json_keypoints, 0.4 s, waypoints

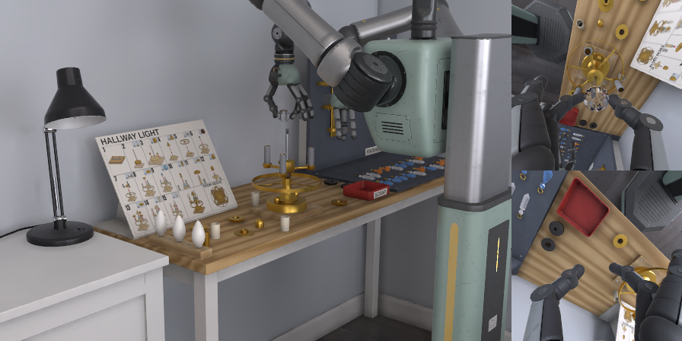R 482 -277 214, 0 0 -100, -68 73 0, 37, tips 0 -28 145, 23 103 129, 0 27 146, -23 102 129. L 504 -10 310, 0 0 -100, 97 25 0, 34, tips 0 26 144, 23 -78 145, 0 -26 146, -23 -78 145. Base. Camera -854 1641 630, 65 -73 -23, -75 -66 0
{"right": {"points": [482.0, -276.9, 334.1, 501.8, -298.2, 214.3, 462.8, -256.6, 214.0], "thumb": [0.0, -28.1, 145.2], "index": [23.0, 102.6, 129.0], "middle": [0.0, 26.6, 146.3], "ring": [-23.0, 102.2, 129.0]}, "left": {"points": [503.6, -9.9, 430.2, 530.5, -3.7, 310.3, 477.8, -17.0, 310.2], "thumb": [0.0, 26.5, 144.4], "index": [23.0, -78.4, 144.7], "middle": [0.0, -25.5, 146.3], "ring": [-23.0, -78.1, 144.6]}, "base": [0.0, 0.0, 0.000]}

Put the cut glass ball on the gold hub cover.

{"right": {"points": [482.4, -275.6, 334.0, 502.1, -296.9, 214.1, 463.2, -255.4, 213.9], "thumb": [0.0, -28.0, 145.1], "index": [23.0, 102.4, 129.4], "middle": [0.0, 26.0, 146.2], "ring": [-23.0, 102.3, 128.9]}, "left": {"points": [504.0, -26.2, 423.2, 523.4, -21.9, 303.2, 485.3, -31.2, 303.1], "thumb": [0.0, 16.6, 141.5], "index": [23.0, -78.1, 144.9], "middle": [0.0, -11.9, 142.8], "ring": [-23.0, -78.2, 144.4]}, "base": [0.0, 0.1, 0.000]}
